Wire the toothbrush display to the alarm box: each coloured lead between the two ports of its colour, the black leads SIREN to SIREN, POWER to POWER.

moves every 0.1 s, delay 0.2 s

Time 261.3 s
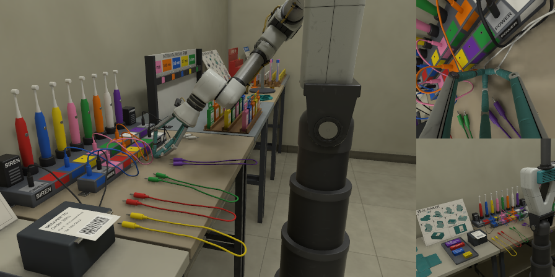C518 R458592498438578497578562504000t500494701i504500700m496501700e568489543

R520500503
R519498502
R517494501
R513490500
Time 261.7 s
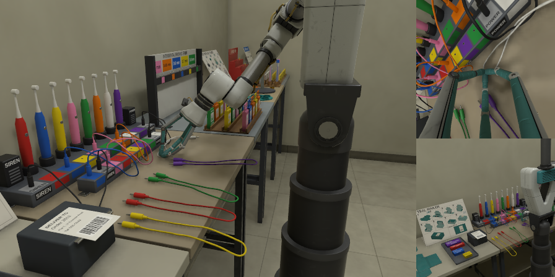C518 R464592499438578497578562504000t500494701i504501700m496501700e573487543

R509486499
R506485497
R505486497
hold
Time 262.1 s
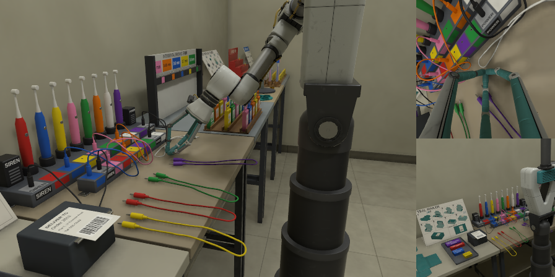C518 R468588499438579497578562504000t500495700i504502701m496502700e577483544

Rt500506498i494497497m506497498
Rt500504499i496499498m503498499
R500498499t500504498m504498498
hold
Rt500505497i494497497m506496497
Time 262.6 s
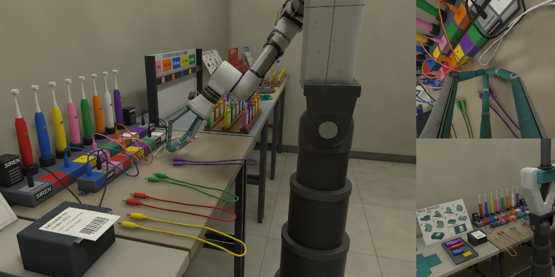C518 R469586499438579497578562504000t500494700i505503701m495503700e577482544

Rt500507498i492496497m507495497
R501498499t500506498
R501495500499502499500t500500499i498499498m501499498
R502490501499505497500t500492499i506504499m494503499
R503483502498509494500t500488499i510506499m490506499
R504477503496513492500i509506500
R505472504495516490500t500496500i504502500
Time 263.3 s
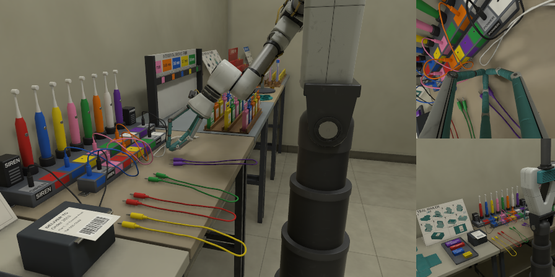C518 R469585500440580498580560501007t500489699i508505699m492504699e578481544

R506469505495518489500m499501501
R507468505495519488500
R507468505495519488500
R507470506495520489500
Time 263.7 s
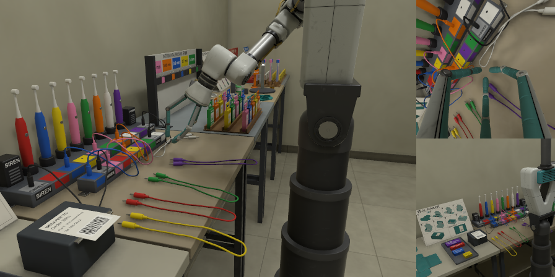C518 R472574503451587504585549479022t500482699i515508699m485509700e578477545

R505473508496520490500
R503479510498521492500
R501485512500522494500
R500490514502522496500e487499501
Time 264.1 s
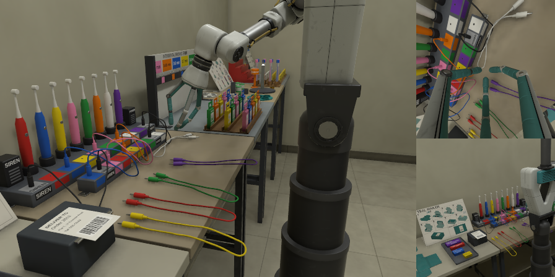C518 R474566505462592509583538459022t500482699i515508699m485509700e575475545

R499493515503523497500e485500501
R499494516503523497500
R499494515503523497500
R499494515503523497500
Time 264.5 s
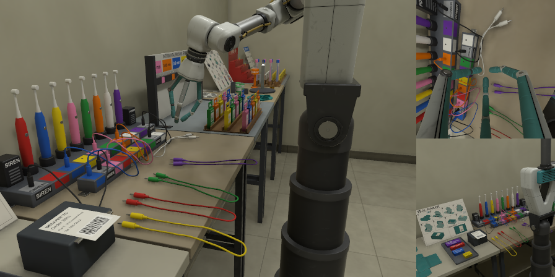C518 R475563511471594519571535438022t500482699i515508699m485509700e570476546

R498494515503522497500
R498494515503522497500
R498494515503523497500
R498494515503523497500
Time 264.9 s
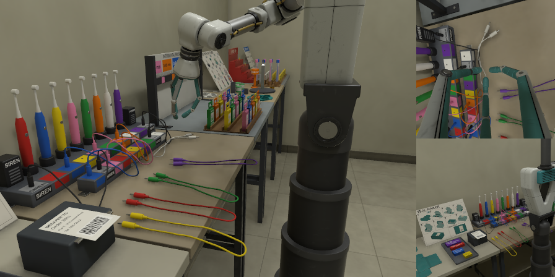C518 R475562518481594529553534422022t500482699i515508699m485509700e563477545

R498494515503523497500
R498494516503523497500
R498494516503523498500
R499494517503522498500
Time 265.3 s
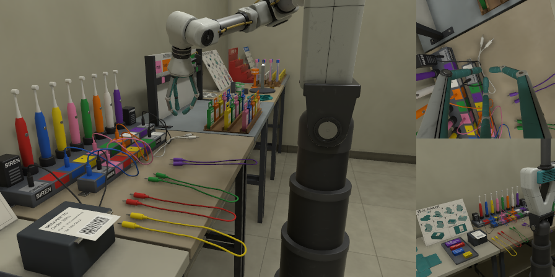C518 R475560525495593536528536411022t500482699i515508699m485509700e556478545

R498494517503522498500
R497497517504522498500e483500497
R496502514505522498500
R495509512507522498500
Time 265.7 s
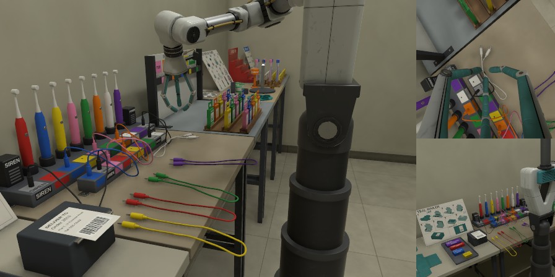C518 R475559531505592538507538408022t500482699i515508699m485509700e551479544

R493515510509521499500
R492520508510521500500
R491522507511520500500
R491522506511520500500
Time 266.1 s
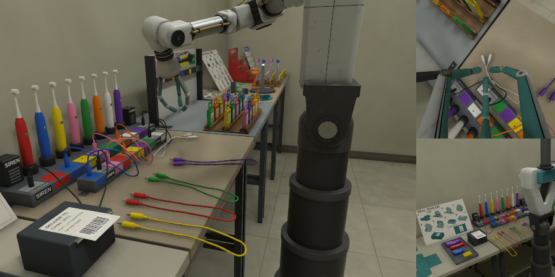C518 R473562536518589542484545412022t500482699i515508699m485509700e541482541

R491522506511519500500
R492521506511518501500
R494518506510516501500
R495513504507512501500
